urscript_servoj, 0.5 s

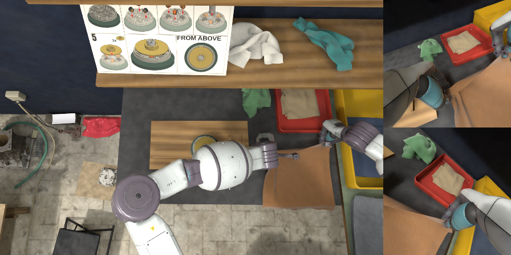R joints 118 34 -108 88 75 -65 45, 796 -129 81, -32 -17 -93, 92 18 -35, 0, tips 19 55 153, 33 64 155, 5 65 155. L joints 122 45 -114 109 70 -54 91, 695 101 83, -28 -32 -91, -92 -18 35, 0, tips 22 -49 151, 31 -67 154, 6 -64 153. Torso joints 451. Base. Camera 458 383 1209, 25 5 -97, 19 -98 0
servoj([2.0568, 0.5976, -1.8773, 1.5416, 1.3175, -1.1376, 0.7923]) # right
rq_move(255) # right
set_thumb([0.019, 0.055, 0.153]) # right
set_index([0.033, 0.064, 0.155]) # right
set_middle([0.005, 0.065, 0.155]) # right
servoj([2.1306, 0.7813, -1.9982, 1.9065, 1.2281, -0.9486, 1.5816]) # left
rq_move(255) # left
set_thumb([0.022, -0.049, 0.151]) # left
set_index([0.031, -0.067, 0.154]) # left
set_middle([0.006, -0.064, 0.153]) # left
set_torso([0.451])
set_base([0.000, 0.000, 0.0000])

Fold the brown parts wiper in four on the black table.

servoj([2.0528, 0.5869, -1.8725, 1.5228, 1.3208, -1.1367, 0.7831]) # right
set_thumb([0.023, 0.078, 0.144]) # right
set_index([0.029, 0.047, 0.148]) # right
set_middle([0.007, 0.057, 0.151]) # right
servoj([2.1267, 0.7790, -1.9924, 1.8817, 1.2417, -0.9437, 1.5563]) # left
set_thumb([0.024, -0.065, 0.146]) # left
set_index([0.030, -0.055, 0.149]) # left
set_middle([0.006, -0.061, 0.151]) # left
